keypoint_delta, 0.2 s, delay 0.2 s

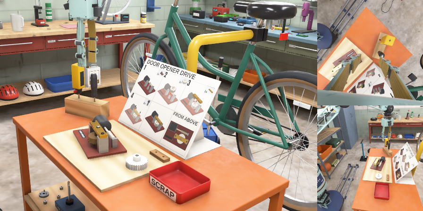R -273 350 1458, 1 100 -2, 30 1 95, 76. Camera 1474, 1 35 94, 100 -4 0

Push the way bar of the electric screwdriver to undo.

R449497572488502507507499500
